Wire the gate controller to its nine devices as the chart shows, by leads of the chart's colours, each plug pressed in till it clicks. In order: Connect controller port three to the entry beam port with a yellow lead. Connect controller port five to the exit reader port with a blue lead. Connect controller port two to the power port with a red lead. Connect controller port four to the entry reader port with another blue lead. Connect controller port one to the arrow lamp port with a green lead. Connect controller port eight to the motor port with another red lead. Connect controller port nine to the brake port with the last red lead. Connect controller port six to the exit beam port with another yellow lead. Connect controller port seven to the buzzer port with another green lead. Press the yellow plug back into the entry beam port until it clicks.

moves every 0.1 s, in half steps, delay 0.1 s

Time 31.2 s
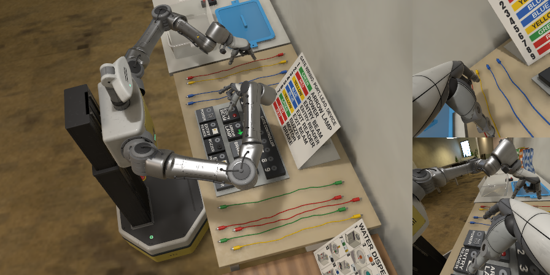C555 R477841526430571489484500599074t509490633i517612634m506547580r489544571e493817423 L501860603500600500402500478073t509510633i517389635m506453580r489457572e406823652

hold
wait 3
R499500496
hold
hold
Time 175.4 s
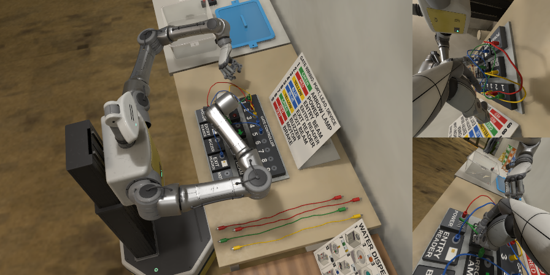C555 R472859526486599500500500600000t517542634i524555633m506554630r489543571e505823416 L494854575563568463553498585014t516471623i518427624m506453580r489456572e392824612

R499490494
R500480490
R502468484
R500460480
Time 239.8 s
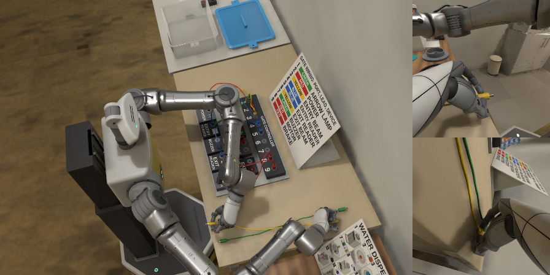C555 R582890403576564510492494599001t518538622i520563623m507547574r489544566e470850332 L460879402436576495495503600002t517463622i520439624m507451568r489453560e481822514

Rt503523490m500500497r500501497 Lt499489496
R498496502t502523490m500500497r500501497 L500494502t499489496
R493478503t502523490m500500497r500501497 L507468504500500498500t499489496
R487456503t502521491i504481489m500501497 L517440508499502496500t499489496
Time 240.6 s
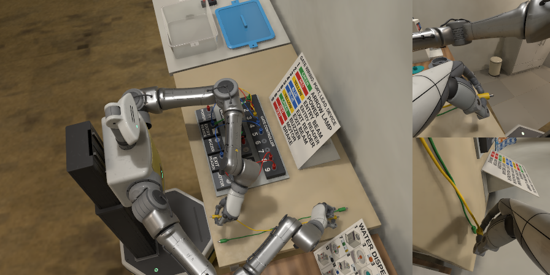C555 R577877404572568509495492600001t518538622i520563623m507548567r489546560e469841328 L468860405444583494502508600002t517463622i519439624m507451568r489453560e480811519

R465422511505508522500t502516493i502485492 L550400525488516473500t500481492i504518489
R462420512507508522500t502519492i503483490e507450497 L549400527488516473500t500479491i504520488
R462420512507508522500t503521491i504481489 L549406536486516472500t500477490i505522486
R462420512507508522500t503523490i505479488 L549414548486516472500t500477490
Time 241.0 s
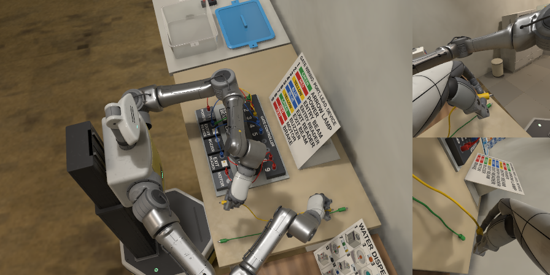C555 R571864406564577509501488599002t518538622i519563623m507549567r489547560e469834326 L478842410459591492514515598001t518463622i519439623m507451568r489453560e480805521

R462418512507508522500t503523490 L549432566487516475500t500477490
R460416512507508524500t503523490 L547448582487516475500t500477490e492496556
R458414513507508524500t503523489i505479487 L544468598486516472500t500477490e487506575
R455414519507508524500t503523489 L540484605486516472500t500477490e484518582
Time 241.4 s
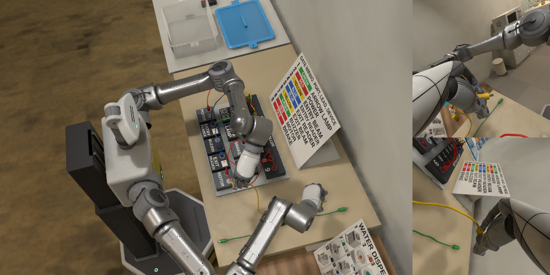C555 R562847409551586509510483598001t518538622i519563623m507549567r489547560e469824325 L489828422476596485528521594001t518463622i519439623m507451568r489453560e478802531

R449418527506508526500t503523489 L535492608488516473500t500477490
R442428538508508526500t503523489 L535496608488516473500t500477490
R436442555508510526500t503523490 L535498610488516473500t500477490
R431458569508510528500t503523490 L535500610487516475500t500477490e474530570
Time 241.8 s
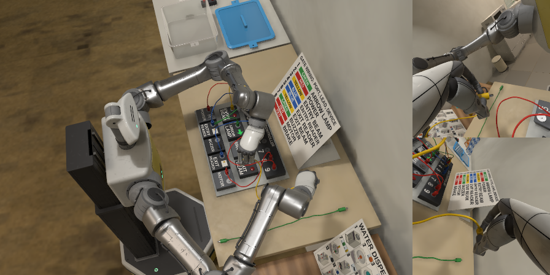C555 R550830416534593512520481596001t518538622i519563623m507549567r489547560e471814327 L499825447497597475545524586001t518463622i519439623m507451568r489453560e472808553

R429476578508510528500t503523489 L534500606487514475500t500477490
R428488582510510529500t503523489e534492532 L534500604487514475500t500477490
R430494585510510529500t503523489e534496532 L533500602489514475500t500477490
R430494585510510529500t503523489e537496537 L533500598489514475500t500477490
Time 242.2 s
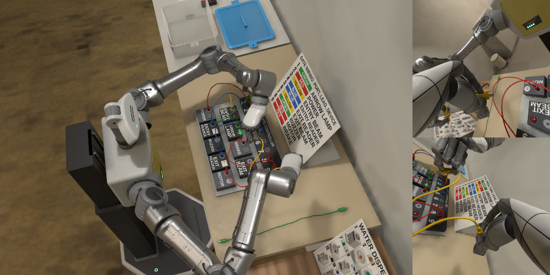C555 R535825432515598515532481593001t518538622i519563623m507549567r489547560e477812332 L507824469512593465558522578001t518463622i519439623m507451568r489453560e466814567

R428496584509510531500t503523489e540502542 L530502593489514477500t499477490
R428496582509510531500t503523489 L529508589491514477500t499477490
R430498583510510529500t503523489 L527524582491512477500t499477490
R430498583510510529500t503523489 L523542571490512479500t499477490
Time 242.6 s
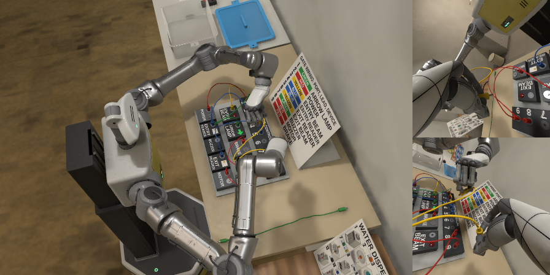C555 R519825451496598521543483589001t518538622i519563623m507549567r489547560e484811341 L515825488524586456569517570001t518463622i519439623m507451568r489453560e460820575

R428506582510510529500t503523489 L517562553490512479500t499477490e478548524
R431518579510512529500t503523489 L511574533490512479500t499479492i504520488e480556518
R442546567510512529500t503523489 L505582515492512480500t498484494i503515491m500500499r500500499
R456574550510510529500t503523489 L499584506492510480500t497490497i502510495
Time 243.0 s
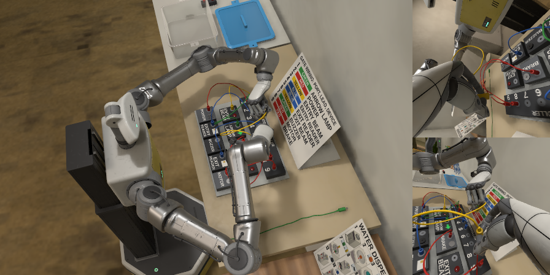C555 R506826466480594527551487585001t518538622i519563623m507549567r489547560e490813348 L518836498531579448576512564001t517463622i519439623m507451568r489453560e456828579

R476598525510510529500t503523489 L498582500492510480500t497490496
R490612508510510529500t503523489 L496580499490510481500t497489496i499509495
R498616498510512529500t502520490i504481489 L497578497490510481500t497489496i501510495m500500501e482558500
R501616496510512527500t502516494i503485493 L496578499492510482500t497489496r500500501
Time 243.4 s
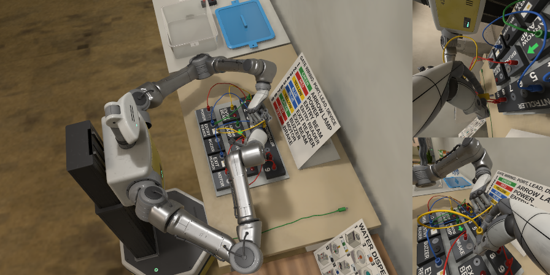C555 R500848474461585535561495579001t518538622i519563623m507549567r489547560e490832349 L519855499538569439582504556002t517464622i519439623m507451567r489453559e450845581

R501606496507508522500t501510496i502491496r500500499 L498570500496506489500t497489496
R501594496505506515500t501511495i502489495 L498562500499502496500t501488496i501510495
R500572498t501514494i502487493r499500500 L498546498t501487496i501511495
R498550498502502502500t502517493i503483491r500500501 L497534497t501488496i501510495
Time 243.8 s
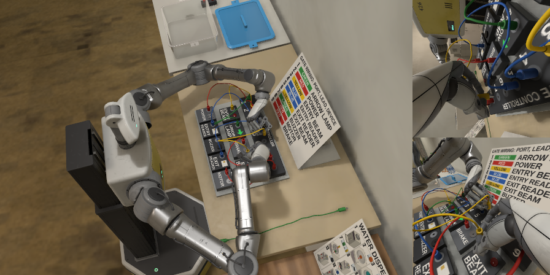C555 R500869474451577542565501576002t518538622i519563623m507549567r489547559e486846348 L519870499540564435585500553002t517463622i520439623m507451568r489453560e447854581

R497526497t502516494i503485492 L497516497t501488496
Rt501511496i501489495 Lt501488496
Rt501511496 Lt501488496
Rt501511496
